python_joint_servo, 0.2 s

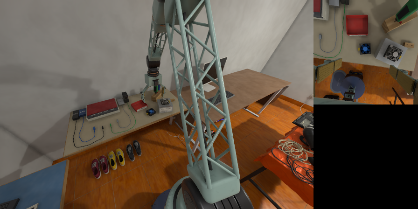R joints 12 35 105 0 40 -12, 757 -159 218, 0 0 -100, 0 -100 0, 176. Torso joints 156. Camera 56 171 796, 68 -35 -64, -46 -89 0
arm.servo_j([0.215, 0.611, 1.839, 0.000, 0.691, -0.215])
arm.gripper.move(0.176)
torso.move(0.156)

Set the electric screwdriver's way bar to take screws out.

arm.gripper.move(0.136)
